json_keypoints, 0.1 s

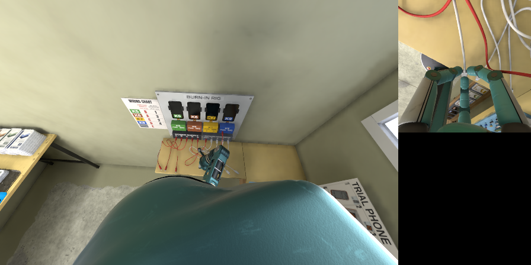R 298 -217 48, -5 -3 -100, -47 -88 5, 13, tips 0 -14 152, 12 7 152, -13 8 152. Base. Head -30 57. Camera 91 -35 909, 47 -27 -84, -49 -87 0
{"arm": {"points": [303.5, -212.4, 168.3, 305.2, -202.2, 47.6, 289.9, -230.9, 49.4], "thumb": [0.0, -14.2, 152.4], "index": [12.3, 7.1, 152.1], "middle": [-13.4, 7.8, 151.6]}, "base": [0.0, 0.0, 0.000], "head": [-0.516, 1.001]}

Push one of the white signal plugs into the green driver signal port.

{"arm": {"points": [310.5, -189.6, 197.5, 315.7, -202.2, 77.9, 309.7, -221.2, 81.3], "thumb": [0.0, -2.2, 146.4], "index": [-1.8, -0.9, 144.1], "middle": [-1.5, 0.8, 144.7]}, "base": [0.1, 0.0, 0.000]}
